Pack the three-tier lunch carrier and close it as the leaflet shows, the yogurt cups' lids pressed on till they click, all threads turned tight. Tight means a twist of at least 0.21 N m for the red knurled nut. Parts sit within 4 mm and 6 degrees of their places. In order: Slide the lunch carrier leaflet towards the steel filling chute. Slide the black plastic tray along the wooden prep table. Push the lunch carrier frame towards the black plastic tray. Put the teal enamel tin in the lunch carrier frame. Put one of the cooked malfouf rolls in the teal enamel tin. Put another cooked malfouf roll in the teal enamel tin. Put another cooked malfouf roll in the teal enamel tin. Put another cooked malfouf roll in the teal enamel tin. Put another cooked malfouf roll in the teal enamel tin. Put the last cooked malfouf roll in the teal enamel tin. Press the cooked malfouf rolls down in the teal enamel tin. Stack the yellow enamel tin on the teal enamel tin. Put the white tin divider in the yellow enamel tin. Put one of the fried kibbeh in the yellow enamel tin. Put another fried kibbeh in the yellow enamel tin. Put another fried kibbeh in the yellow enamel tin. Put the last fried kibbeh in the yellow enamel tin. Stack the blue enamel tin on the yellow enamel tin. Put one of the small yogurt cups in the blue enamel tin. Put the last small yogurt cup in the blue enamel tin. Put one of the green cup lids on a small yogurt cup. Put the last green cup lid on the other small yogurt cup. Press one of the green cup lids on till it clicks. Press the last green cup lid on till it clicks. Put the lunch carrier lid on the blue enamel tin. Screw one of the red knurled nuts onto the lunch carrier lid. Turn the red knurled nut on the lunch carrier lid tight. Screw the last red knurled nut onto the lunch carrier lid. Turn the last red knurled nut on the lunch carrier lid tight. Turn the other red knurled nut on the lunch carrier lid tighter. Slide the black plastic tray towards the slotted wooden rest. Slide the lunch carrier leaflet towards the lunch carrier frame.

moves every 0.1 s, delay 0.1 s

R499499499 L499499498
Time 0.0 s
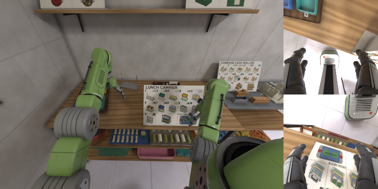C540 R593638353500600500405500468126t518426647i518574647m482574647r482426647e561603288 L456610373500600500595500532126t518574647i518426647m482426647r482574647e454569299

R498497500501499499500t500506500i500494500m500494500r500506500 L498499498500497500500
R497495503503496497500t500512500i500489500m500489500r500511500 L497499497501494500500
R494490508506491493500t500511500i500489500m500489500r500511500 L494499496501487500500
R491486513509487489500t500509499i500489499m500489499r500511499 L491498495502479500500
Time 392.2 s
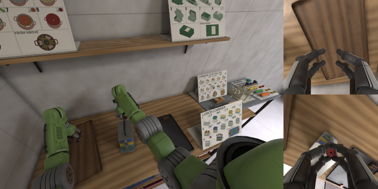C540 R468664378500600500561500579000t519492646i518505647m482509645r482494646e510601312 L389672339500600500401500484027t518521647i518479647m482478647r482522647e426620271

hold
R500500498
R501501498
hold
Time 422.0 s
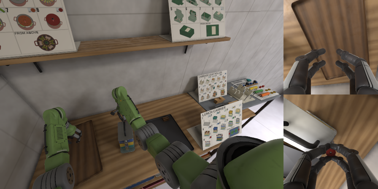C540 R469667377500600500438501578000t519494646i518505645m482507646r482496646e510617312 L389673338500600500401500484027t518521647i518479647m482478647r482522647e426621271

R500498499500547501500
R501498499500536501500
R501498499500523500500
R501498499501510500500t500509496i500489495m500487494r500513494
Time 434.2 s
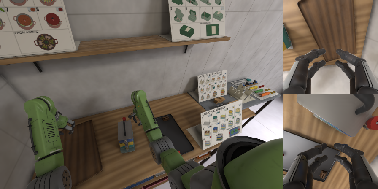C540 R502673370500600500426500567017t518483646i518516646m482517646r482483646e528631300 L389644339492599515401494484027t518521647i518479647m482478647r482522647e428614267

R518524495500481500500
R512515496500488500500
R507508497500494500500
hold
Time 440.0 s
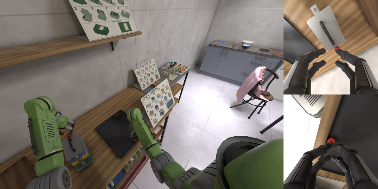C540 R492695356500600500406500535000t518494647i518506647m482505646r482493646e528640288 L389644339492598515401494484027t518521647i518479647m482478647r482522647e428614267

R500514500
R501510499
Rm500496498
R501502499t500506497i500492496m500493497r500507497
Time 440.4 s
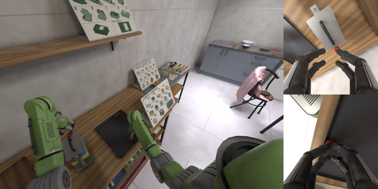C540 R491701357500600500406500535000t518494647i518506647m482505646r482493646e528641288 L389644339492598515401494484027t518521647i518479647m482478647r482522647e428614267

R499502500t500510495i500485493m500487494r500513494
R496502500t500512494i500482491m500484492r500516492
R494502501t500512494
R493501502
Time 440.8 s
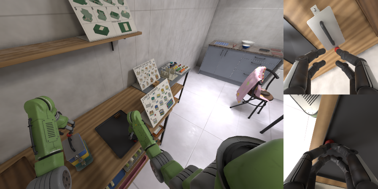C540 R490701358500600500406500535000t518495646i518506646m482504646r482493646e527640290 L389644339492598515401494484027t518521647i518479647m482478647r482522647e428614267

R493501502t500513495
R493501501
R494499500
R496496500t500512494i500482491
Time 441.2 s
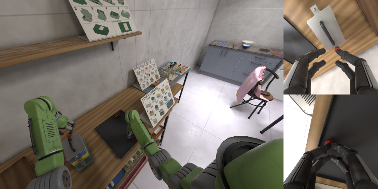C540 R487701359500600500406500535000t518495647i518506647m482504646r482494646e525639291 L389644339492598515401494484027t518521647i518479647m482478647r482522647e428614267

R499493500
R500491499
R501494498
hold
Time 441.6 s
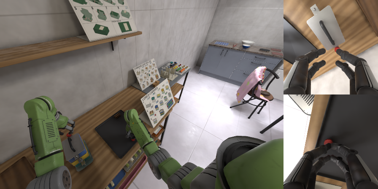C540 R486699359500600500406500535000t518496647i518506647m482504646r482494646e525639291 L389644339492599515401494484027t518521647i518479647m482478647r482522647e428614267

R501498500
Rt500509495i500486493m500489494r500511495
Rt500503498i500494498m500497498r500503499
Rt500502498i500495498
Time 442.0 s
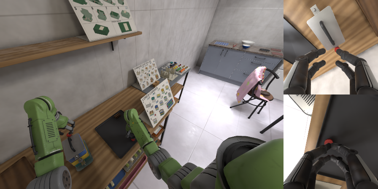C540 R486698359500600500406500535000t518495647i518506647m482505646r482493646e525638292 L389644339492598515401494484027t518521647i518479647m482478647r482522647e428614267

Rm500497498
Rr500503498
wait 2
R502499499500495500500t500501499i500498498m500499499r500501499
R503498498500490500500t500491500i500508500m500508501r500492501
R504497495500482500500t500482500i500519500m500518501r500483501
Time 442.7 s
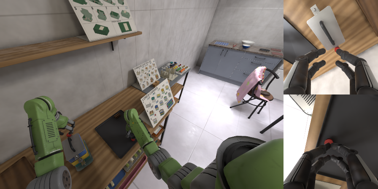C540 R486698359500600500405500532000t518493646i518506647m482506646r482493646e525638292 L389644339492598515401494484027t518521647i518479647m482478647r482522647e428614267

R506495493500475500500t500480500i500521501m500520501r500481501
R507495492500471500500
R507495492500469500500t500494500i500507500r500493500
R507495491500468500500t500499500r500498500
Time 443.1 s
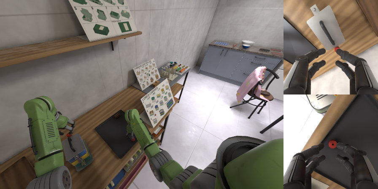C540 R488696356500600500400500493037t518473646i518526647m482525647r482474647e527639288 L389644339492599515401494484027t518521647i518479647m482478647r482522647e428614267

R507495492500468500500
R507495492500468500500t500501500
R507494492500468500500
R507494492500469500500t500501500i500499500m500499500r500501500
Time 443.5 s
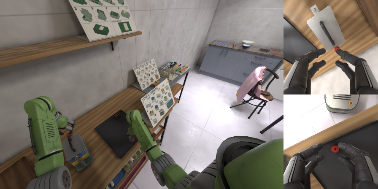C540 R491694353499600500412500453038t518473646i518527647m482527647r482473647e528640286 L389644339492599515401494484027t518521647i518479647m482478647r482522647e428614267

R506495493500472500500
R505497494500479499500
R503498496500487499500
R502499498500494500500
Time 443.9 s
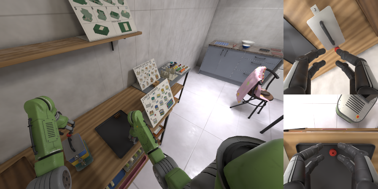C540 R493692351500600500438500422037t518474646i518526647m482526647r482474647e530640283 L389644339492599515401494484027t518521647i518479647m482478647r482522647e428614267

R501499499
hold
R501499499500500500500
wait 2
R496502502500503500500
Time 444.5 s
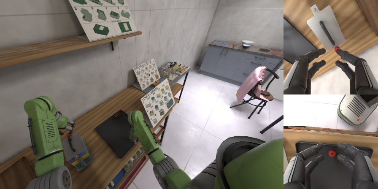C540 R493692350500600500442500418037t518474646i518526647m482526647r482474647e530640283 L389644339492598515401494484027t518521647i518479647m482478647r482522647e428614267

R491504504500506500500
R485506508500509500500
R482509510500512500500
R486515508500509500500
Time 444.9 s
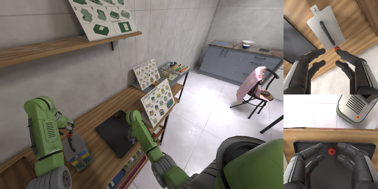C540 R488694353500600500434500425037t518474646i518526647m482526647r482474647e526639287 L389644339492598515401494484027t518521647i518479647m482478647r482522647e428614267

R493520503501505501500
R498518500501502501500
R501513499
hold
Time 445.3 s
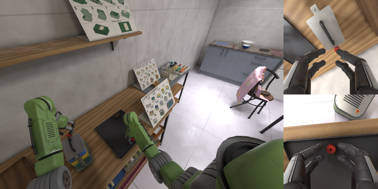C540 R485702355500600500429500430037t518474646i518526647m482526647r482474647e526639288 L389644339492599515401494484027t518521647i518479647m482478647r482522647e429614267

R501502499
hold
hold
Rt500502500i500497500m500497500r500503500
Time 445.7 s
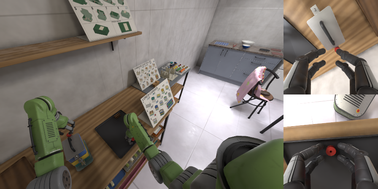C540 R485704355500600500429500430037t518474646i518526647m482526647r482474647e525639288 L389644339492598515401494484027t518521647i518479647m482478647r482522647e428614267

Rt500504500i500494500m500495500r500505500
Rt500504500m500495500r500505500
Rt500504500i500494500m500495500r500505500
Rt500504500i500494500m500495500r500505500
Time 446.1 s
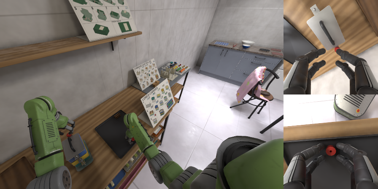C540 R485703355500600500429500430029t518477646i518522647m482522647r482478647e526639288 L389644339492599515401494484027t518521647i518479647m482478647r482522647e428614267

Rt500504500i500494500m500495500r500505500
Rt500504500i500494500m500495500r500505500
Rt500504500i500494500m500495500r500505500
Rt500504500i500494500m500495500r500505500
